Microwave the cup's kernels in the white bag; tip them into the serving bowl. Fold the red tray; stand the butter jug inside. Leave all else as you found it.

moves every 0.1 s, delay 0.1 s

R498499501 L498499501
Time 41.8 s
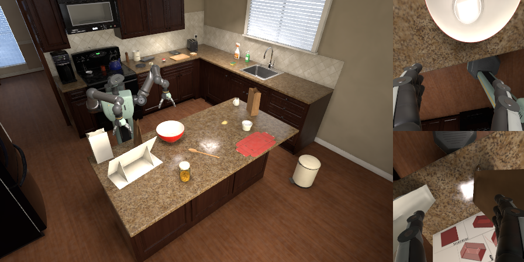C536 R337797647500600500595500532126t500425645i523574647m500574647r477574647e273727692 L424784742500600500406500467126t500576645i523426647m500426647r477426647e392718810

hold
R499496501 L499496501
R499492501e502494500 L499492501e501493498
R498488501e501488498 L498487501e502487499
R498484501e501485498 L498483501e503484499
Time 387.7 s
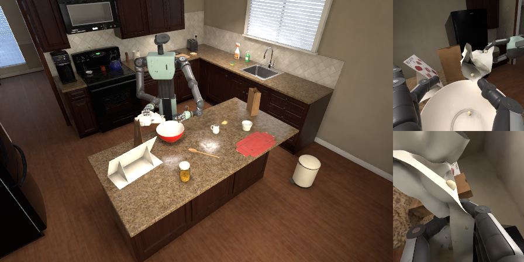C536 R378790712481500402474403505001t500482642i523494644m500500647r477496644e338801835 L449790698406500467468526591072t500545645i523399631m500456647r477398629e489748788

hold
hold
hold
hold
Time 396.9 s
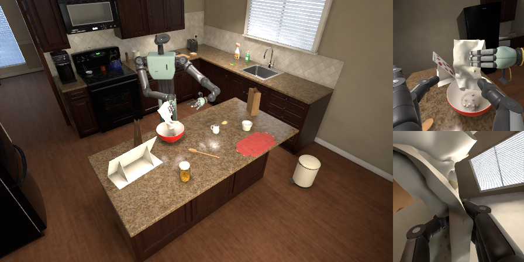C536 R436771701506500400594466505001t500482642i523495644m500500647r477496644e365780806 L485765710412509454457526587072t500546645i523399631m500456647r477398629e521754813

hold
hold
hold
hold
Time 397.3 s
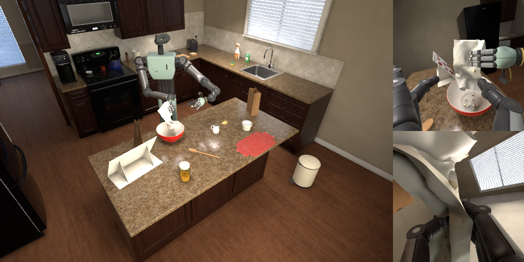C536 R436771701506500400594466505001t500482642i523495644m500500647r477496644e365780806 L485765710412509454457526587072t500546645i523399631m500456647r477398629e521754813

hold
hold
hold
hold
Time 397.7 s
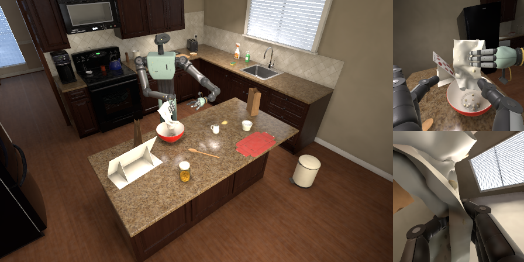C536 R436771701506500400594466505001t500482642i523495644m500500647r477496644e365780806 L485765710412509454457526587072t500546645i523399631m500456647r477398629e521754813

hold
hold
hold
hold
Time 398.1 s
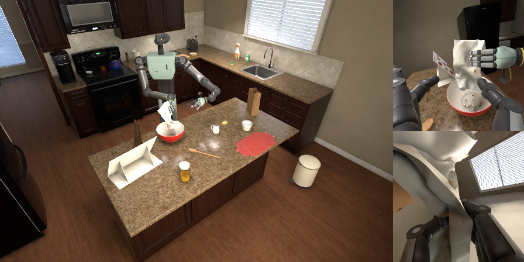C536 R436771701506500400594466505001t500482642i523494644m500500647r477496644e365780806 L485765710412509454457526587072t500546645i523399631m500456647r477398629e521754813

hold
hold
hold
hold
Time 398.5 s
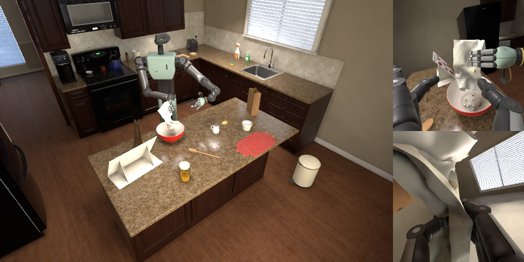C536 R436771701506500400594466505001t500482642i523494644m500500647r477496644e365780806 L485765710412509454457526587072t500546645i523399631m500456647r477398629e521754813

R506475502499500505500
R511461502499500509500
R509502502499500506500
R503549503
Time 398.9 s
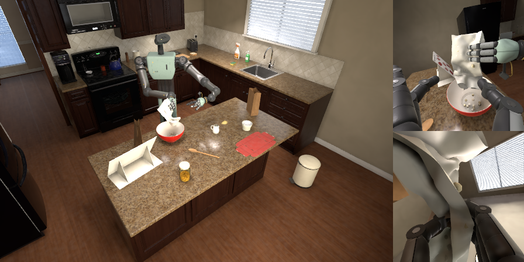C536 R439763701506500400596472505001t500481642i523495644m500500647r477495644e367776804 L484765709412509454457526587072t500546645i523399631m500456647r477398629e521754813

R498515502500500501500e500501501
R497458501
R498484500
R497541502
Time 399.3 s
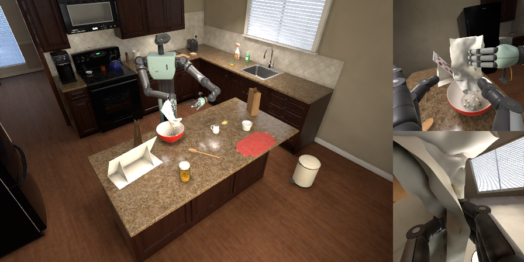C536 R440765701506499400596474506001t500481643i523495644m500499647r477496644e367776804 L485765709412509454457526587072t500546645i523399631m500456647r477398629e521753813

R498514503
R500459502
R500485501e500494494
R498543502
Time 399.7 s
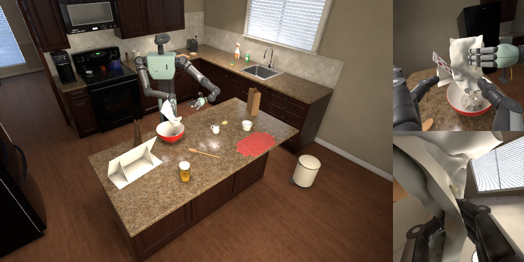C536 R440764701506499400596474506001t500481643i523494644m500499647r477495644e368777804 L485765709412509454457526587072t500546645i523399631m500456647r477398629e521753813

R497515502
R498459501
R498486501
R498543503
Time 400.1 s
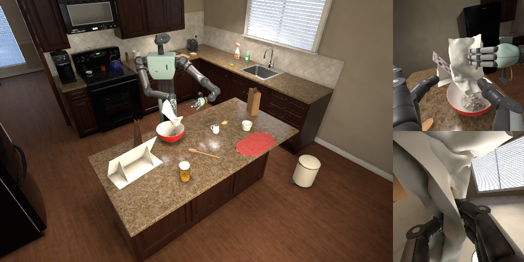C536 R440764701506499400596474506001t500481643i523494644m500499647r477494643e367776804 L485765709412509454457526587072t500546645i523399631m500456647r477398629e521754813

R498515502
R499459501e498487487
R499487501
R497548502
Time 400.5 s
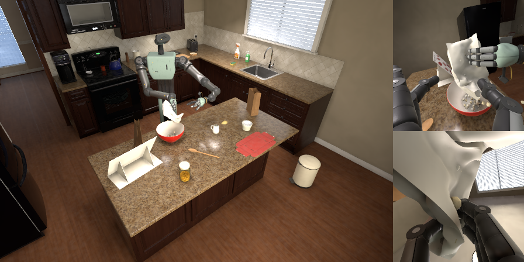C536 R440764701506499400596474506001t500481643i523494644m500499647r477494643e367776804 L485765709412509454457526587072t500546645i523399631m500456647r477398629e521753813

R498541503
R499499502
R499485502
hold
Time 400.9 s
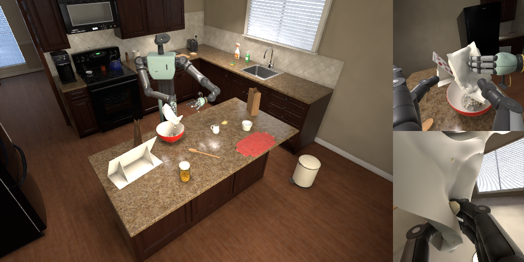C536 R440774701506499400596474506001t500481643i523493643m500499647r477494643e368779807 L485765709412509454457526587072t500546645i523399631m500456647r477398629e521753813

R498499502
hold
hold
hold
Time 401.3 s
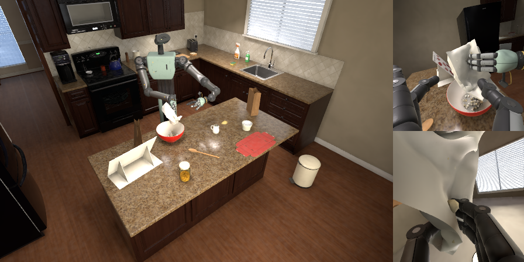C536 R440773701506500400596474505001t500481643i523493643m500499647r477494644e368778806 L484765710412509454457526587072t500546645i523399631m500456647r477398629e521754813

hold
hold
hold
hold
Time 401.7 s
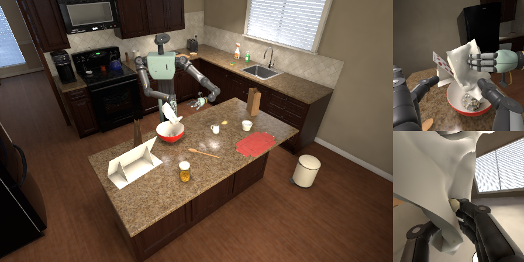C536 R440773701506500400596474505001t500481643i523493643m500499647r477494644e368778806 L485765710412509454457526587072t500546645i523399631m500456647r477398629e521754813

hold
hold
hold
hold
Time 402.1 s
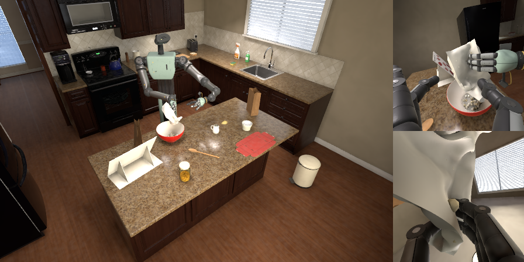C536 R440773701506500400596474505001t500481643i523493643m500499647r477494644e368778806 L485765710412509454457526587072t500546645i523399631m500456647r477398629e521754813

hold
hold
hold
hold
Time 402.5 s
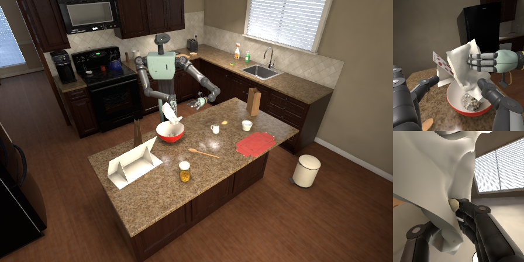C536 R440773701506500400596474505001t500481643i523493643m500499647r477494644e368778806 L485765710412509454457526587072t500546645i523399631m500456647r477398629e521754813

hold
hold
hold
hold
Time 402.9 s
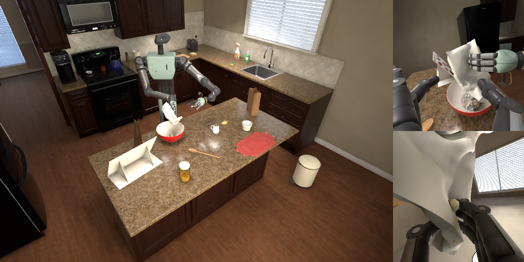C536 R440773701506500400596474505001t500481643i523493643m500499647r477494644e368778806 L485765710412509454457526587072t500546645i523399631m500456647r477398629e521754813

hold
hold
hold
hold
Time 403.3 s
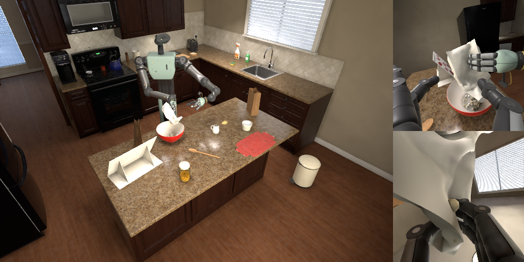C536 R440773701506500400596474505001t500481643i523493643m500499647r477494644e368778806 L485765710412509454457526587072t500546645i523399631m500456647r477398629e521754813

hold
hold
hold
hold
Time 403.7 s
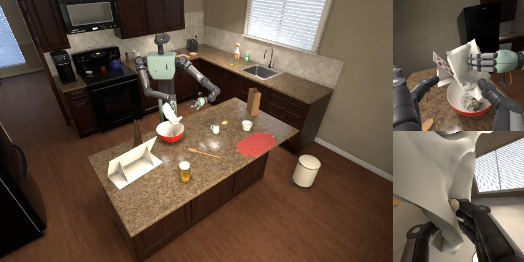C536 R440773701506500400596474505001t500481643i523493643m500499647r477494644e368778806 L485765710412509454457526587072t500546645i523399631m500456647r477398629e521754813

hold
hold
hold
hold
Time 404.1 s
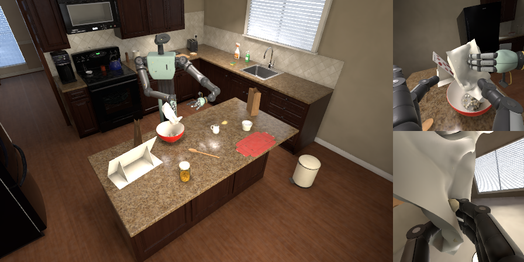C536 R440773701506500400596474505001t500481643i523493643m500499647r477494644e368778806 L485765710412509454457526587072t500546645i523399631m500456647r477398629e521754813

hold
hold
hold
hold
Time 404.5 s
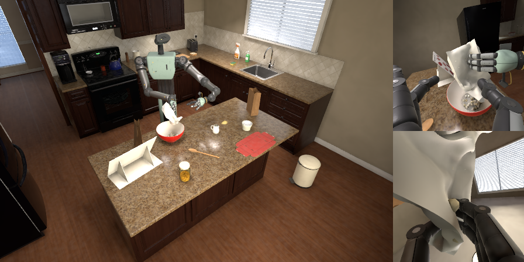C536 R440773701506500400596474505001t500481643i523493643m500499647r477494644e368778806 L485765710412509454457526587072t500546645i523399631m500456647r477398629e521754813

hold
hold
hold
hold
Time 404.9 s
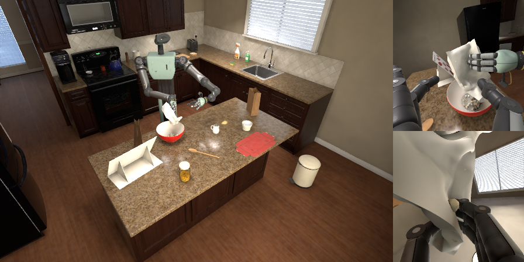C536 R440773701506500400596474505001t500481642i523493643m500499647r477494644e368778806 L485765710412509454457526587072t500546645i523399631m500456647r477398629e521754813

hold
hold
hold
R489505498495499496500t500511496i500498499m500491495r500496498
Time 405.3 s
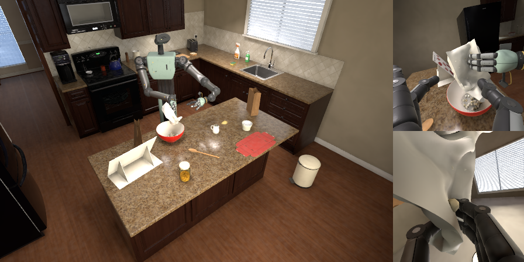C536 R440773701506500400596474505000t500481642i523493643m500499647r477494644e368778806 L485765710412509454457526587072t500546645i523399631m500456647r477398629e521754813

R479512494491498491500t500518492i500494496m500487492r500493496
R473517493490498489500t500518492r500492496
R474516493489498489500t500518492
R475515493489499490500
